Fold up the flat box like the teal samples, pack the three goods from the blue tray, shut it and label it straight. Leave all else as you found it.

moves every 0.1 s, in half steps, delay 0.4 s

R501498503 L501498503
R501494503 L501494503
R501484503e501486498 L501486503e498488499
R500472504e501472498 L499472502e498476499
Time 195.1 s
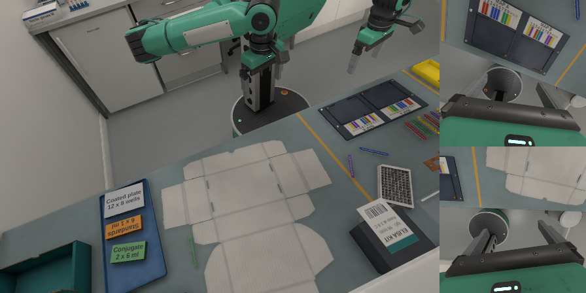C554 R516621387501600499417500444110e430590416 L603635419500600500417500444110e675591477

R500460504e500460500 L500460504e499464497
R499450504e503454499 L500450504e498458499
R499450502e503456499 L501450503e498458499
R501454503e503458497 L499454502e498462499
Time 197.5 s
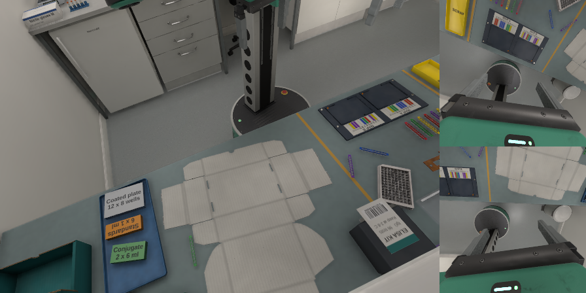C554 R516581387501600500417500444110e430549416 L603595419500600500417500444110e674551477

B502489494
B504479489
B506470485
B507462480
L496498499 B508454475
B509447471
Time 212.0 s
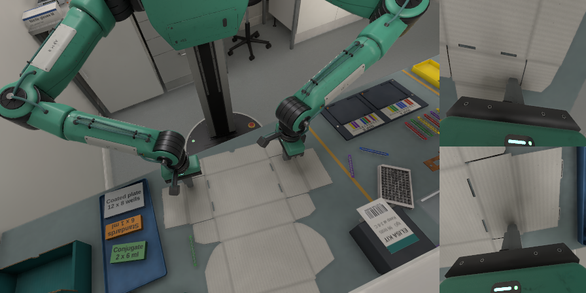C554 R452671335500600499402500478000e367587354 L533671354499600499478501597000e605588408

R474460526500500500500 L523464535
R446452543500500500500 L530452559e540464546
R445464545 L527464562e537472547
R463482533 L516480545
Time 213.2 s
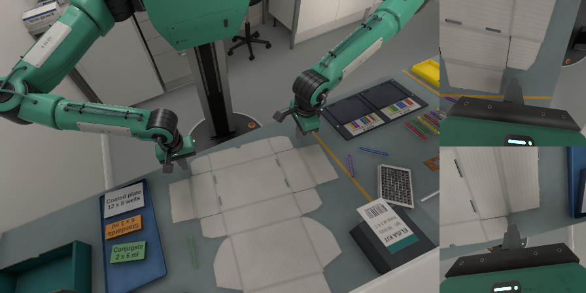C554 R447663346500600500402500478000e358583358 L545663368500600500478500597000e616582422

hold
hold
R496518499 L496516499
R493534497 L493534495
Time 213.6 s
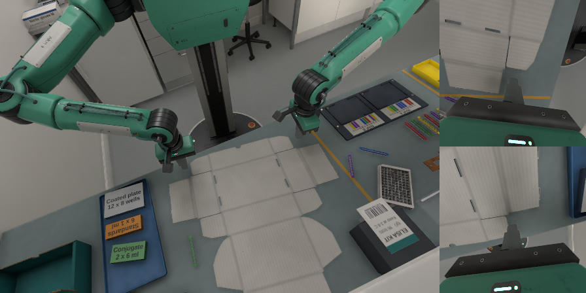C554 R447663347500600500402500478000e358583358 L544663369500600500478500597000e616582422

R494540498e506516500 L494540498
R498534499e510510497 L496534500
R501526503 L499528504
R500520504 L499520502
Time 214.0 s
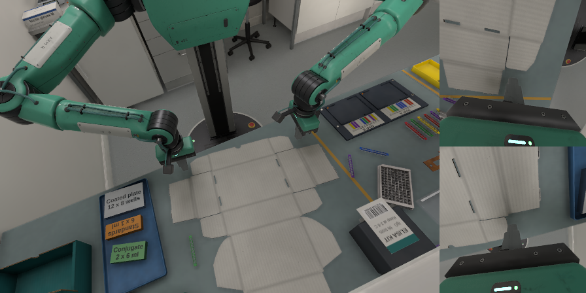C554 R447667346500600500402500478000e358585359 L544666368500600500478500597000e615583421

R501512503 L499512502
hold
hold
R513506505 L486508499
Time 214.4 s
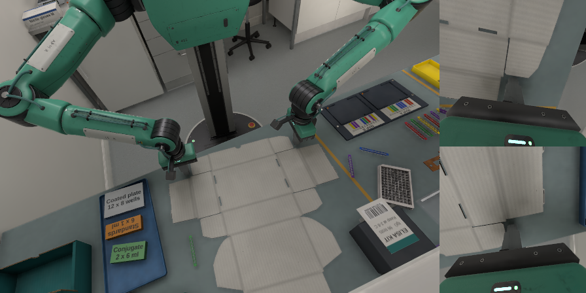C554 R447672346500600500402500478000e359587359 L543671368500600500478500597000e614586420

R525504508 L474502494
R529502509 L470500494500502500500
R521502506 L482500497
L482500497
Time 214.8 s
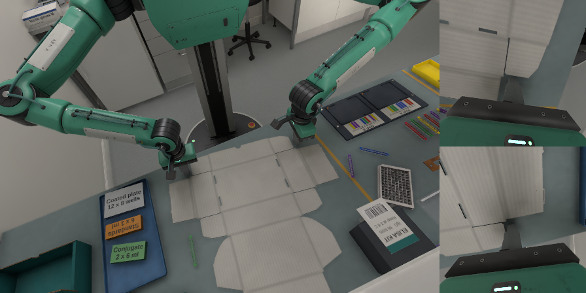C554 R447672346500600500402499478000e359587358 L543671368500600500477500597000e614586420

R521500506 L482498497
R519496506 L482494497
R519492506 L482490497
R519486506 L481484499
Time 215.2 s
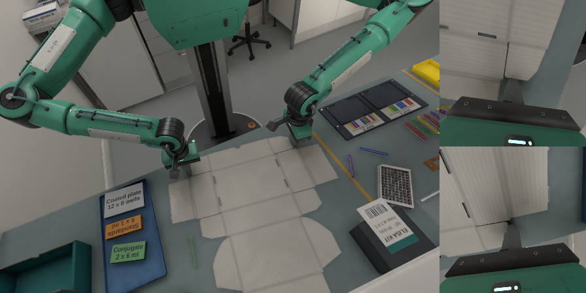C554 R448672346497600499402497478000e362588357 L541671368503600501478500597000e612587417

R520478508 L481476499
R522468511 L479468498
R523464511 L477464497
R527462508 L473462498
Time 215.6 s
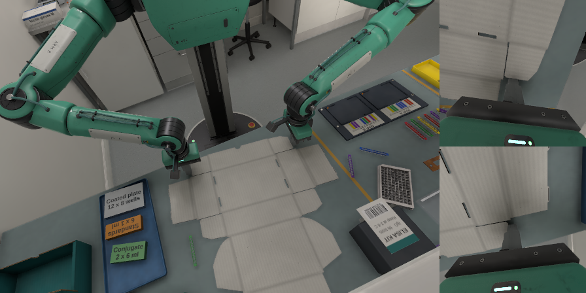C554 R449671346497600499402497478000e362587357 L541670367503600501477500597000e612586417

R525464508 L475464497
R503482503 L499484502e507488505
R474506496e473494513 L529508509
R467532496 L532532511
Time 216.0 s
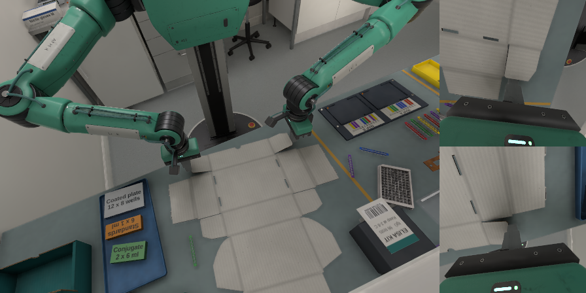C554 R450665347497600499402497478000e362585356 L539663367502600500478500598000e612584416

R481548499 L516546509499500502500
R501542503501500492500 L499542504499500508500
R514522503505500483500 L486524497496500516500
R519500506507500473500 L480500496494500526500
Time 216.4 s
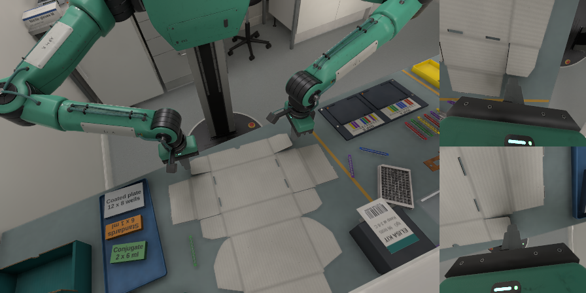C554 R448665346500600500402500478000e359584358 L542664368500600500478500598000e614583419

R519484507507500466500 L479484498491500533500
R524474510508500464500 L475474499490500537500
R530470510507500466500 L469474496491500533500
R537478510505500476500 L464480494496500522500
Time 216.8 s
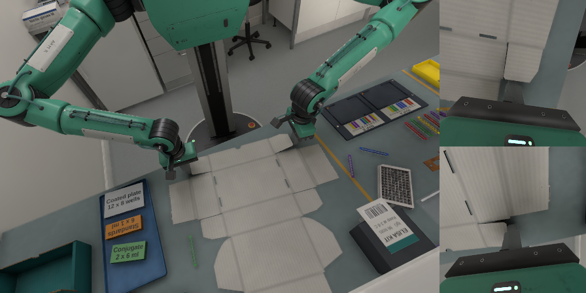C554 R449671346510599503403511478000e356588361 L540670367490599498478499598000e615586423

R539486509503500488500e515500489 L462488492497500512500
R541480510e524500482 L472498495
R536472508e524496482
R536470512e527496481
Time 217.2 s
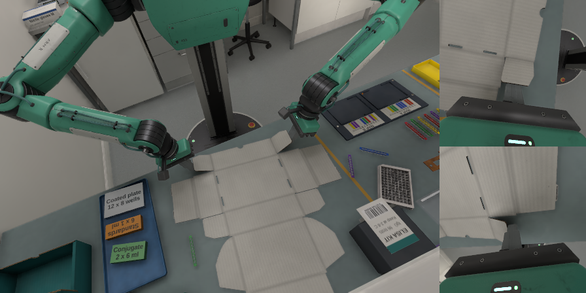C554 R454666348531595507408532479000e349588365 L535665366469595493478500598000e619587429

R544478513 L499496504500500500500
R551496514
R551510512499500504500 L498496499
R542524513496500516500 L490486498
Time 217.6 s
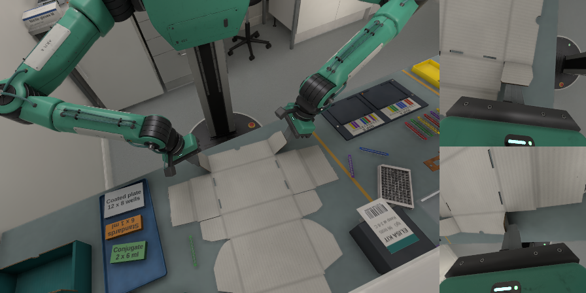C554 R462662349533594508408534479000e354588362 L532665365467594492478500598000e618588428

R534530511493500527500 L478472496e493488480
R525532508492500531500 L464470492
R516532504492500531500 L454478490
R507528503493500529500 L447496492501500498500
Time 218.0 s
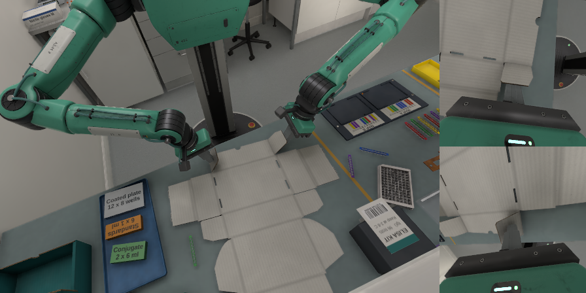C554 R471662351531595507407532479000e361590358 L532664365467594493478500598000e618588428

R503520503494500526500e561498481 L448510490500500494500
R501510503e537496489 L454524492504500484500
L464530492506500474500
R499510502500500500500 L473532493506500468500
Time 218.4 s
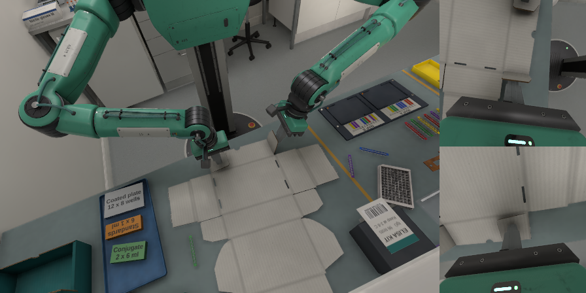C554 R476670353506600502403507478000e382591350 L523660363467594493478500598000e614587420

L480532496506500468500e439502433
L489526500507500471500
L496520500505500476500
L500512500501500486500
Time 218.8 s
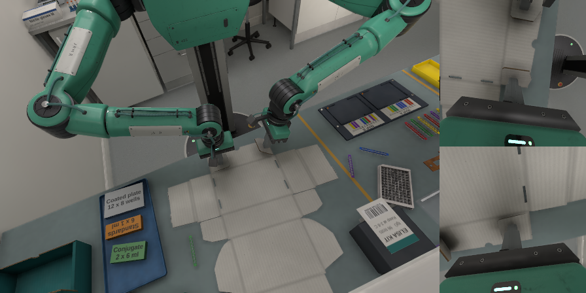C554 R476670353500600500402500478000e386590348 L515666362483598496478500598000e603590407

L500506500
hold
hold
R493488502 L507486503
